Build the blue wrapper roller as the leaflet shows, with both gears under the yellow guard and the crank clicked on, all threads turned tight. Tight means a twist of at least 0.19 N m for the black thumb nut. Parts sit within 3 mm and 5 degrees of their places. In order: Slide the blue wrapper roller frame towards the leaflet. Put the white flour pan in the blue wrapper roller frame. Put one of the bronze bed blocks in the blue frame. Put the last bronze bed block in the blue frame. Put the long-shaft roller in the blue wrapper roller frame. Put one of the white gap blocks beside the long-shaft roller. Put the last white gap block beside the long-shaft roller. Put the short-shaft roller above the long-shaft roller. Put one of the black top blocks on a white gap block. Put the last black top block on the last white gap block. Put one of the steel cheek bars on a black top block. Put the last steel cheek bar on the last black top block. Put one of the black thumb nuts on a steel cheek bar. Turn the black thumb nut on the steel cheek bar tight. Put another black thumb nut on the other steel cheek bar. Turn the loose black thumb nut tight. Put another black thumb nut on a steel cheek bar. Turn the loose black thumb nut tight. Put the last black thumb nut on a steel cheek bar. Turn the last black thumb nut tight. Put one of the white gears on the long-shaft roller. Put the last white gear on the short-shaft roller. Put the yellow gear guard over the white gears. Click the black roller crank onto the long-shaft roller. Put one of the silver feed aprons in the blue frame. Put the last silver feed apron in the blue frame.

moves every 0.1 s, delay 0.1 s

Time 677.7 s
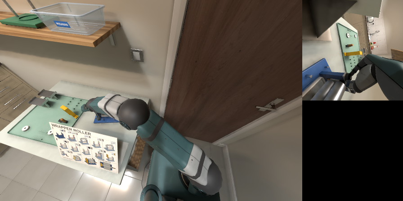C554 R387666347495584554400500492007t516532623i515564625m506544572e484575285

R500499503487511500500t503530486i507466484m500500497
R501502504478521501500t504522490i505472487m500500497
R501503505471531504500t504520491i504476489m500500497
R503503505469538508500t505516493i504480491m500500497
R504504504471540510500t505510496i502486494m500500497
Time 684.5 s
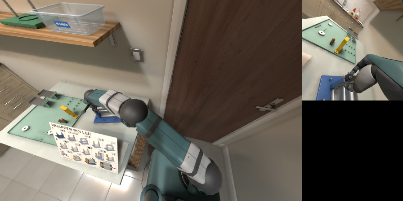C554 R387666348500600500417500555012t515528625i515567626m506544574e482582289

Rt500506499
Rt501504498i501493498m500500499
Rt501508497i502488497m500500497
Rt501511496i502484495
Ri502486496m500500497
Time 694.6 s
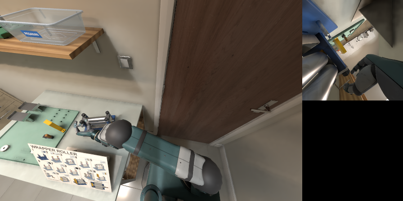C554 R376663320449474582415500447020t515522624i515572626m506543574e469596276

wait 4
R500505500
R499510501
R499514501
R500512501
R500507500500500499500
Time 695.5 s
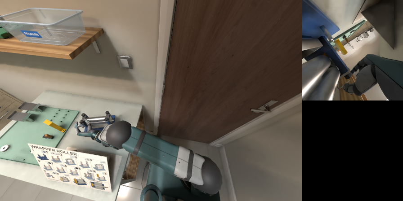C554 R376666320449474582415500447020t515522624i515572626m506543574e468599276

hold
R500500500500500500500
hold
Rt500504501i500494500
hold
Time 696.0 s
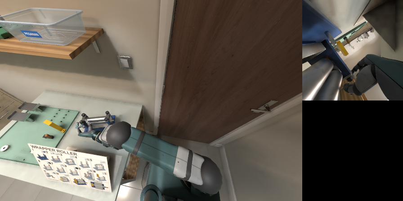C554 R376669320449474582415500448020t515522624i515572626m506543574e468601276

Rt500504500i500494500
Rt500506500i500494500
Rt500506500i501494500
Ri500499500
Rt499501499i500497499
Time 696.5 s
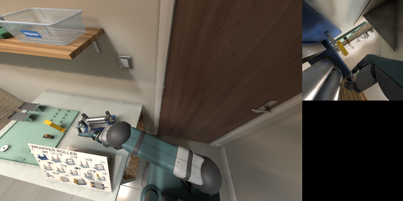C554 R376668320449474582415500448010t515529625i515565626m506543574e468601276

Rt500505498i501492498m500500499
Rt500508498i501487497m500500497
Rt501510498i502487497
Rm500500497
Rm500500497
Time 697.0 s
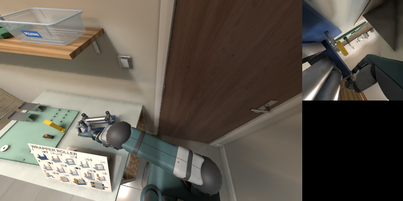C554 R376668320449474582415500448008t515530625i515564626m507543572e468601276

Rm500500497
Rm500500497
hold
R501499500m500500497
R501495500
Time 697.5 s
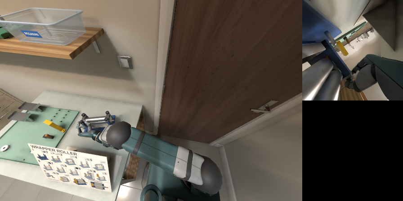C554 R376668320449474582415500448008t515531625i515564626m507544568e468601276

R500491500m500500497
R500487500
R500487500m500501498
R500482500499500500500
R501478500497499501500
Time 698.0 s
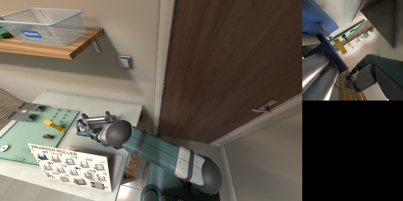C554 R376663320449474582415500447008t516530625i516563626m507544564e469597276

R501482500492498502500
R501491500486497503500
R500497500482497504500
R500497500481497505500
R501498500481497505500m500501499
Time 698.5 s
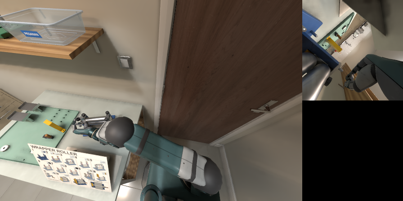C554 R376658320447490584417484446009t516530625i516563626m507545564e472589275

R501497500481498505500
R500497501481498504500
R500498501481498504500
R501497500481498505500
R501498500481498505500
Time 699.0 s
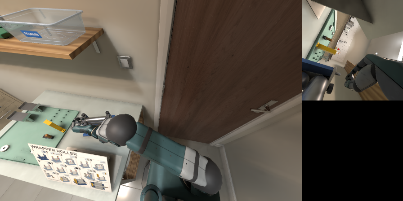C554 R376658320443514581422460452009t516530625i516563626m507546563e474584275

R500498501481499505500
R500497501481499505500
R501498501481499505500
R501498501481499505500
R501498502481500505500
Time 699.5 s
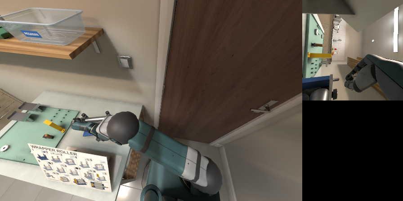C554 R376657320439535571427439468009t516530625i516563626m507546563e476581276

R501498502481500505500
R501498502481500505500
R501498501481500506500
R501498501481500506500
R501498502481501505500
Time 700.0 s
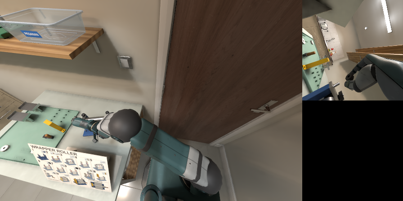C554 R376657320435552555434425492009t515530625i516563626m507546563e478578276

R500498502481501505500
R501499502481501506500
R501500502481501506500
R501500503481501506500
R501499502481501506500
